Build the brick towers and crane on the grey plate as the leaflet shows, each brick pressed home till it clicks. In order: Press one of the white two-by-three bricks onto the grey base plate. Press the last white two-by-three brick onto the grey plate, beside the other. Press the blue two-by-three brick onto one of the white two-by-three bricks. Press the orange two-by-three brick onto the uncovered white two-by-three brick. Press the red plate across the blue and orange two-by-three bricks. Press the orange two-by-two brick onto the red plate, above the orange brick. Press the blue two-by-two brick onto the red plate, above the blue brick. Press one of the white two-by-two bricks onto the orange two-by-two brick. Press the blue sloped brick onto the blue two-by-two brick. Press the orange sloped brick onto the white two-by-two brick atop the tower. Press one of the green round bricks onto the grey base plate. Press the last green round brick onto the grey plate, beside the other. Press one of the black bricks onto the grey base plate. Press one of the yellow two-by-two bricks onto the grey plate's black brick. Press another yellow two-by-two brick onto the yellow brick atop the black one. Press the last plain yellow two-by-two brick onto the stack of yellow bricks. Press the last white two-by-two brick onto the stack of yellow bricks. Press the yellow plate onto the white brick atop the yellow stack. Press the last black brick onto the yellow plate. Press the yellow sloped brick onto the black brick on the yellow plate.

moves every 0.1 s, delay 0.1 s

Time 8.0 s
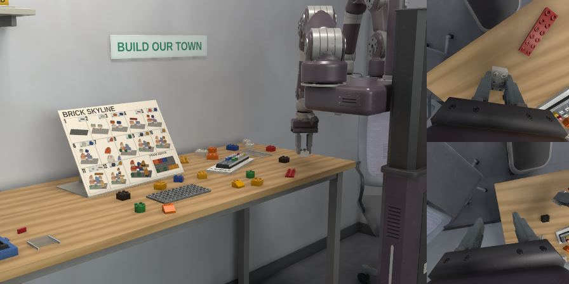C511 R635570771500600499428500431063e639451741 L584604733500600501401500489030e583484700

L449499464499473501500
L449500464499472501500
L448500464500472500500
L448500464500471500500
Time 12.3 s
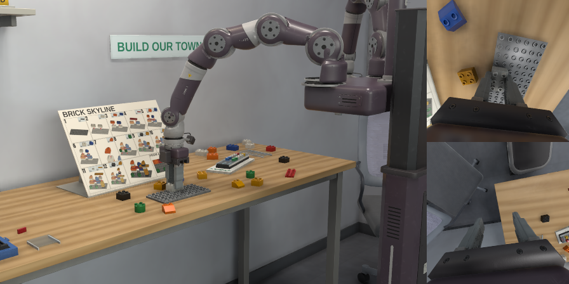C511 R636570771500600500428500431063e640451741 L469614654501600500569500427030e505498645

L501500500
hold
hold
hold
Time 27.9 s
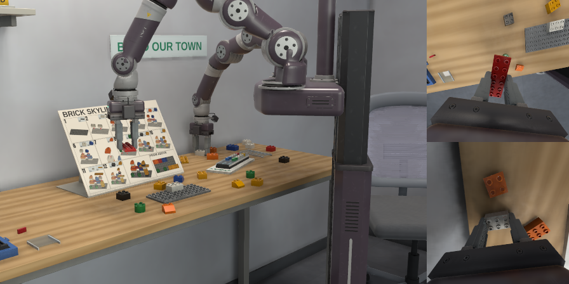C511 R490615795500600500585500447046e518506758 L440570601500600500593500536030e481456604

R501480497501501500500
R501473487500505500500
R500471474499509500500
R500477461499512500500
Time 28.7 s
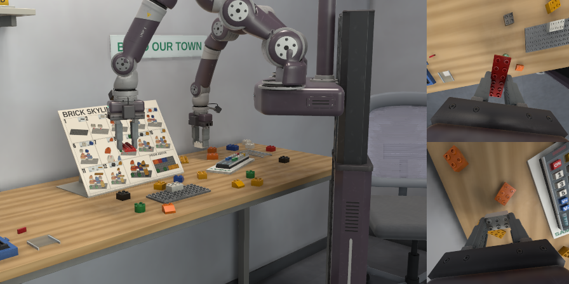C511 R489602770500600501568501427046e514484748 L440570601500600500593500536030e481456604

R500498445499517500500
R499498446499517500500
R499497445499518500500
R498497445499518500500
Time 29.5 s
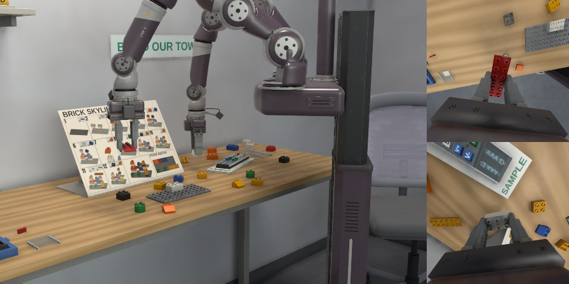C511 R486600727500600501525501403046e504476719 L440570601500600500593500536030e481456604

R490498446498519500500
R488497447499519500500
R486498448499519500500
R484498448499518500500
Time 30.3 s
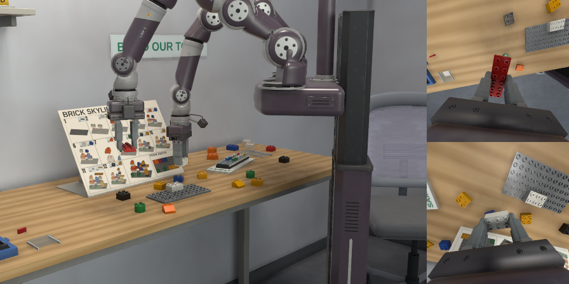C511 R472598679500600501467501406046e500477685 L440570601500600500593500536030e481456604

R480498450499517501500
R480497450499517500500
R480498450499516500500
R481504452499514501500
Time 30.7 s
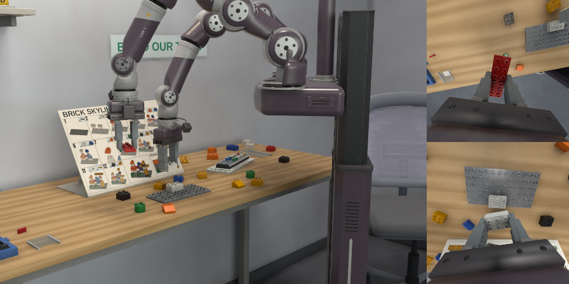C511 R462598658500600501444501417046e500482672 L440570601500600500593500536030e481456604

R483510457499513501500
R489518470498511501500
R494523482498508501500
R497522492499506501500
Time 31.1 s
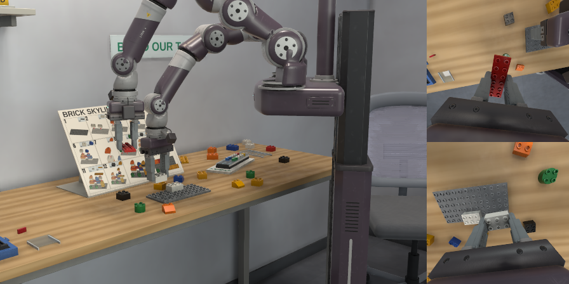C511 R456604642500600501430501429046e499494663 L440570601500600500593500536030e481456604

R500516498
R501508500
hold
R501500501
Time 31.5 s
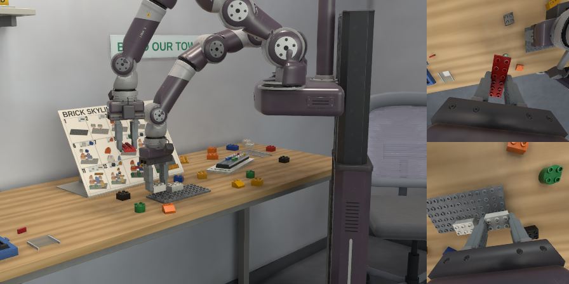C511 R455609640500600500427500431046e499502662 L440570601500600500593500536030e481456604

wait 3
R501499501
R501499502
hold
hold
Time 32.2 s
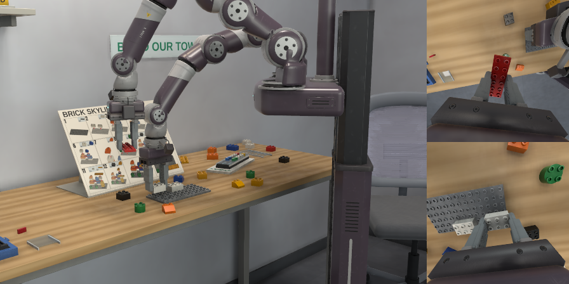C511 R455610641500600500427500431046e499502662 L440570601500600500593500536030e481456604

hold
R499500504500501500500
R497501507
R497502505
R499503502
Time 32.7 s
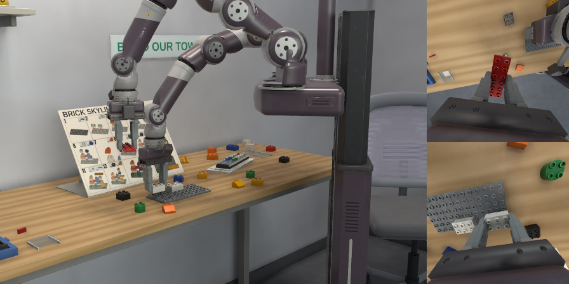C511 R454610642500600500427500432046e498503663 L440570601500600500593500536030e481456604

R501504502
R501502502
R500502502
R500503502
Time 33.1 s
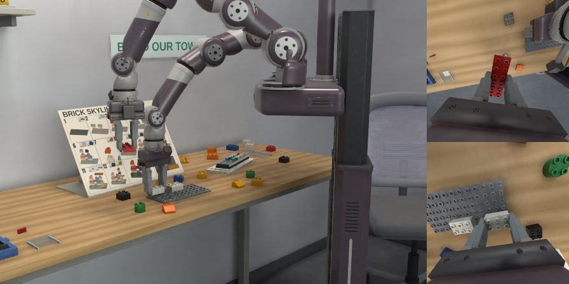C511 R454612643500600500427500432046e498505664 L440570601500600500593500536030e481456604

R501504501
R501504500
R502505500
R502506500
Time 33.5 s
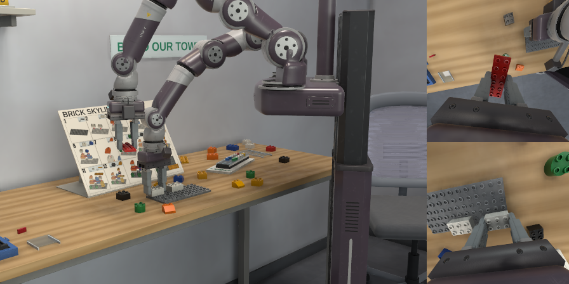C511 R453613643500600500427500432046e498506664 L440570601500600500593500536030e481456604

R502504500
R502501500
hold
hold
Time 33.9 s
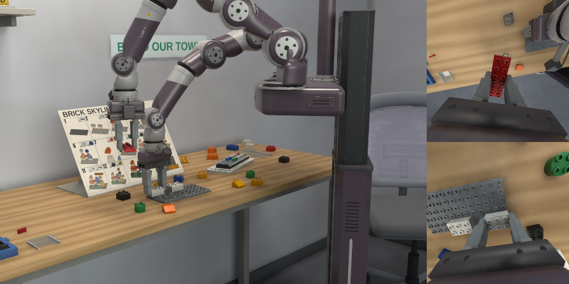C511 R453613643499600501427500432046e498506664 L440570601500600500593500536030e481456604

R502501501
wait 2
R502500501
R501499502
R502499502
R502500502
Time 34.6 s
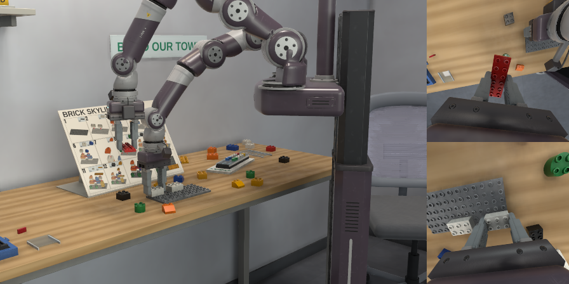C511 R453613643499600500427500432046e498506664 L440570601500600500593500536030e481456604

R502500500
R501499498
R500500499
R499500502
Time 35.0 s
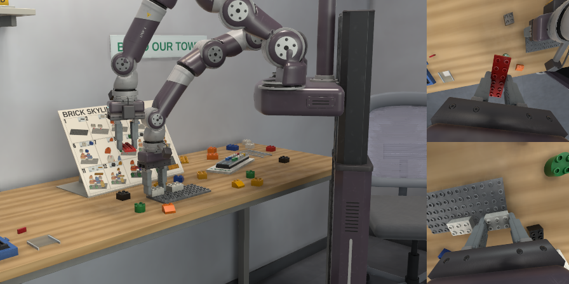C511 R453613643500600500427500432046e498506664 L440570601500600500593500536030e481456604

R501500503
R503500502
R503502501
R502503501
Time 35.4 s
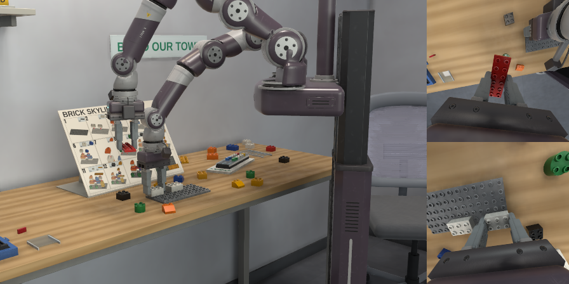C511 R453613643499600500427500432046e498506664 L440570601500600500593500536030e481456604

R502505501
R502507501
R502509501
R502509501
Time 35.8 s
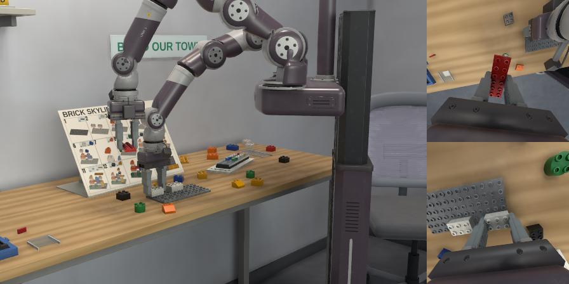C511 R453613643499600500427500432046e498507664 L440570601500600500593500536030e481456604

R502505501
R502502501
hold
R502501501
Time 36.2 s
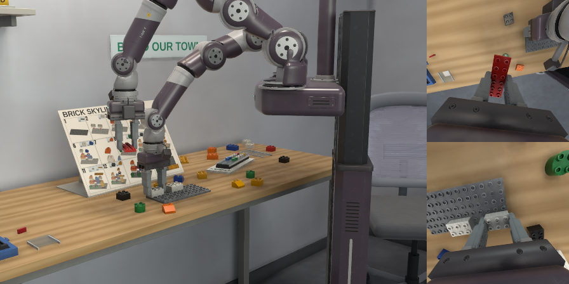C511 R453614643499600501427500432046e498507664 L440570601500600500593500536030e481456604

hold
hold
R501499501
R501499501500500500500
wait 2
R502499500500500500516
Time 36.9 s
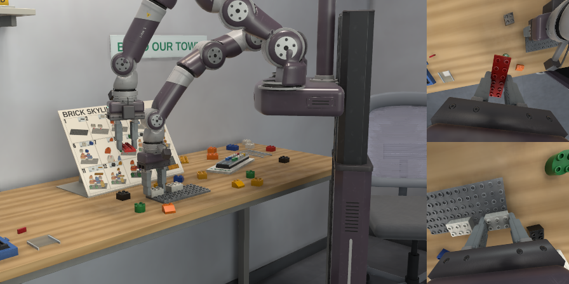C511 R453614643499600501427500432046e498507664 L440570601500600500593500536030e481456604

hold
R501499501
R501493501
R501486501
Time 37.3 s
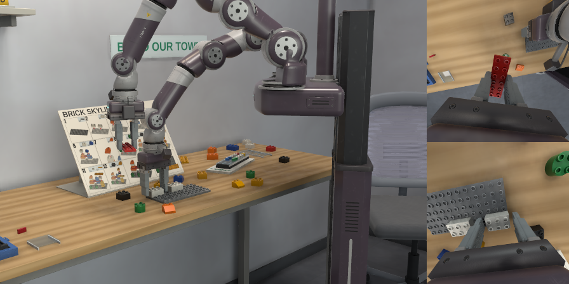C511 R453614643500600501427500432062e498507664 L440570601500600500593500536030e481456604

R502479501
R502474503500499500484
R504474508
R506478514
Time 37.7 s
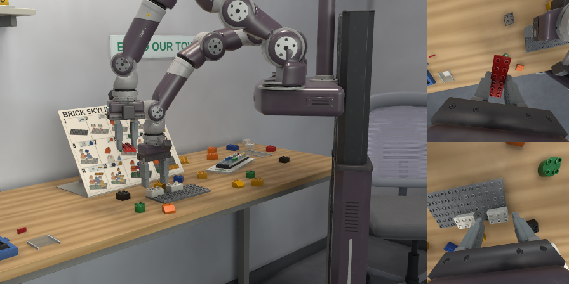C511 R453606644499600501427500432060e498498664 L440570601500600500593500536030e481456604

R508484519
R509489523500499499500
R510493525
R511496526
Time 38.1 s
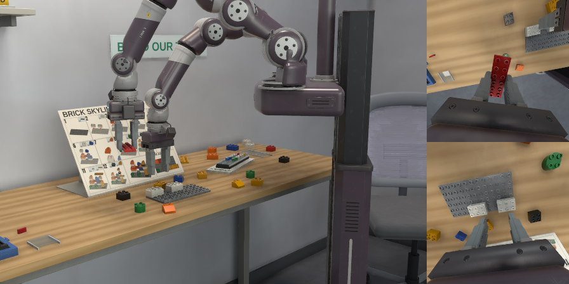C511 R456599651499600500428500431046e498488668 L440570601500600500593500536030e481456604

R511498526
R510499526500499500500
R510500526
R510500526501499500500
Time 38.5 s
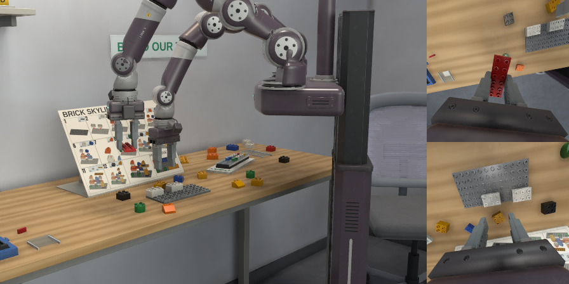C511 R461598662500600500428500430046e499483674 L440570601500600500593500536030e481456604

R510500526
R511500526
R511500526500499500500
R511500526
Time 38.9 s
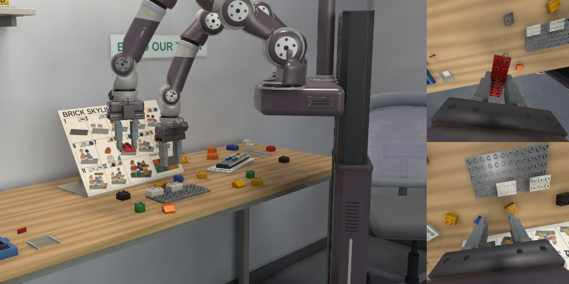C511 R465598673500600500429500430046e499480681 L440570601500600500593500536030e481456604

R511501526
R510500526501499500500
R510500526
R510500526500499500500
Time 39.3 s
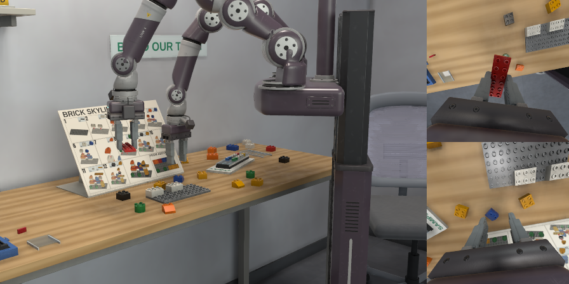C511 R470599684500600500430500428046e499478688 L440570601500600500593500536030e481456604

R511501526
R511500526
R511500526501499500500
R510500526
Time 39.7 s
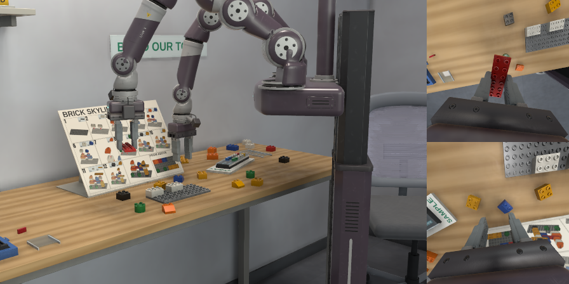C511 R474599695500600500431500428046e499476696 L440570601500600500593500536030e481456604

R510501525500499500500
R510501525
R511500526500499500500
R511500526
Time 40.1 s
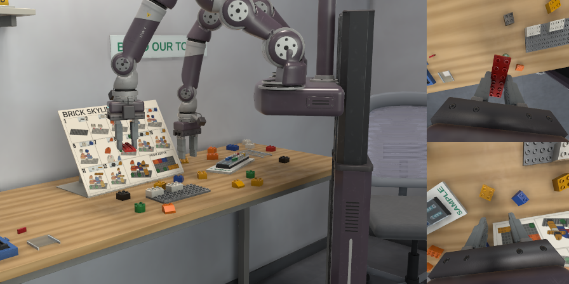C511 R478600706500600500432500427046e500476704 L440570601500600500593500536030e481456604

R510500526501499500500
R510500526
R511500525501499500500
R511501525
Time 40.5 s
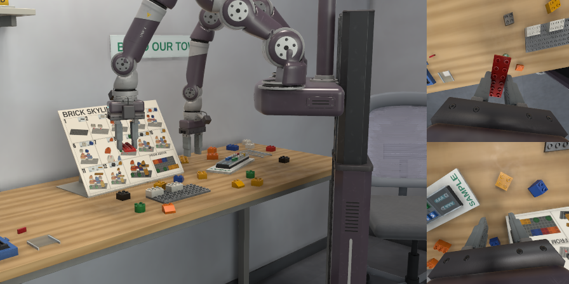C511 R483600718500600500433500426046e502475713 L440570601500600500593500536030e481456604

R510501526500499500500
R510500526
R510500525500499500500
R511500525
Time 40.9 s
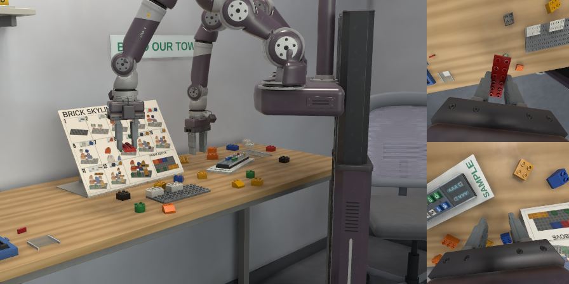C511 R487600729500600500434500425046e505476722 L440570601500600500593500536030e481456604

R511500526501499500500
R510500526
R510500525501499500500
R511500525
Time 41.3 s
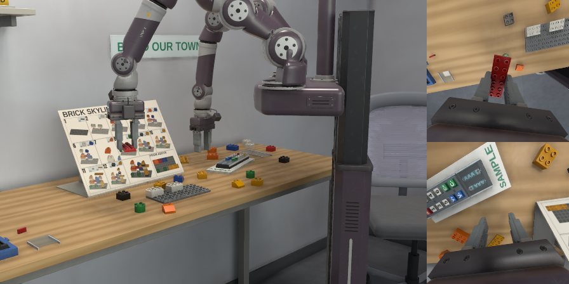C511 R492601740499600500435500424046e508476730 L440570601500600500593500536030e481456604

R511501525500499499500
R511501525
R510500525500499500500
R510500525
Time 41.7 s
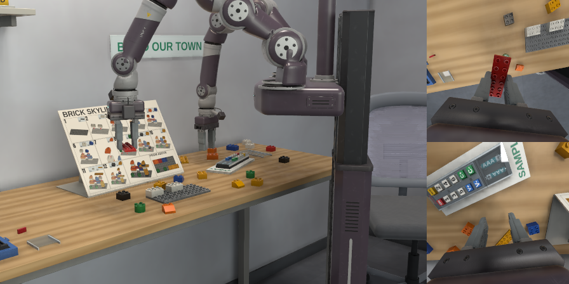C511 R496601751500600500436500423046e512477738 L440570601500600500593500536030e481456604

R508500517
R504499507501500500500
hold
hold
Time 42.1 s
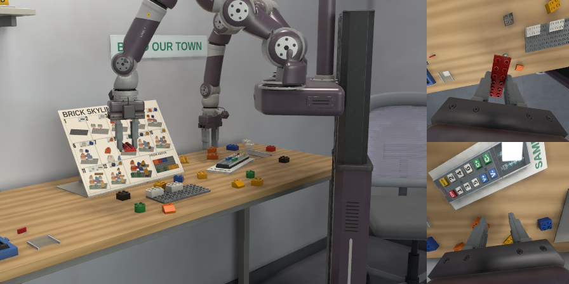C511 R499602759500600500437500422046e515478743 L440570601500600500593500536030e481456604

hold
hold
R501500499
R501500498
